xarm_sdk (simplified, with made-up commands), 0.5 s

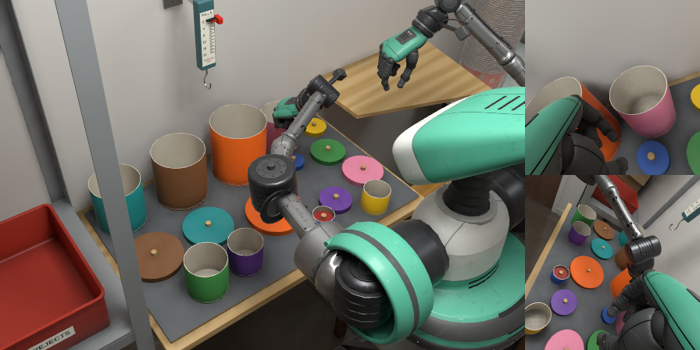R 417 -270 341, 0 0 -100, 31 95 0, 11, tips 15 28 125, 15 65 125, 6 44 74, -10 40 66, -22 39 60. L 598 -121 156, 3 -14 -99, -97 -23 1, 11, tips 15 -28 124, 15 -65 126, 6 -43 74, -10 -40 66, -22 -39 59. Base. Camera -294 696 1111, 57 -46 -68, -61 -79 3
right.set_servo_cartesian([416.7, -270.5, 340.6, 180.0, -0.3, 162.0])
right.set_gripper_position(98)
right.move_thumb(15.1, 28.2, 124.5)
right.move_index(15.4, 64.8, 125.5)
right.move_middle(6.4, 43.6, 74.2)
right.move_ring(-9.9, 40.1, 65.9)
right.move_little(-21.7, 39.1, 59.7)
left.set_servo_cartesian([597.6, -120.9, 155.6, 179.6, -8.1, -76.4])
left.set_gripper_position(97)
left.move_thumb(14.8, -28.2, 124.2)
left.move_index(15.4, -64.9, 125.6)
left.move_middle(6.2, -43.5, 74.1)
left.move_ring(-9.8, -40.3, 65.6)
left.move_little(-21.6, -39.0, 59.1)
base.move(0.0, 0.0, 0.0)

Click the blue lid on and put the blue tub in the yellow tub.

right.set_servo_cartesian([419.1, -282.3, 351.6, 180.3, -0.3, 162.0])
right.set_gripper_position(99)
right.move_thumb(15.3, 28.6, 124.5)
right.move_index(15.0, 64.9, 125.9)
right.move_middle(6.4, 43.5, 74.2)
right.move_little(-21.5, 39.1, 59.8)
left.set_servo_cartesian([610.6, -141.9, 67.9, 180.0, -10.1, -78.1])
left.set_gripper_position(100)
left.move_thumb(15.0, -27.9, 124.3)
left.move_index(15.2, -64.8, 125.7)
left.move_middle(6.6, -43.4, 73.6)
left.move_ring(-9.8, -40.4, 65.5)
left.move_little(-21.5, -39.0, 59.1)
